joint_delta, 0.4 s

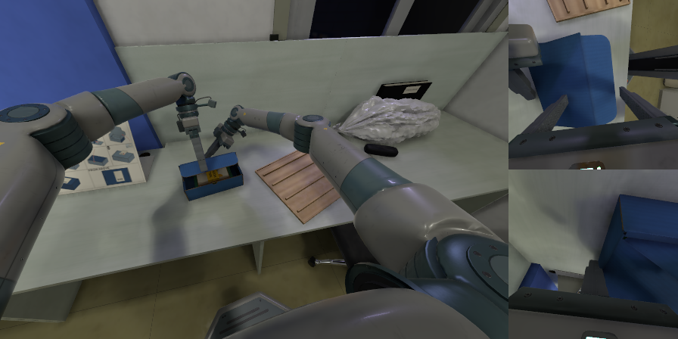R joints 78 18 -91 48 -51 61 -76, 784 -21 62, -1 71 -71, -100 -1 0, 0. L joints 95 4 -98 57 116 -100 -37, 637 -5 169, -39 0 -92, -92 -1 39, 126. Torso joints 635. Base. Head -20 46. Camera 133 -29 611, 65 -24 -72, -34 -94 0

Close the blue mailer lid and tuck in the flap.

R500503499507499497503500 L498495499487495500494499 B500500500
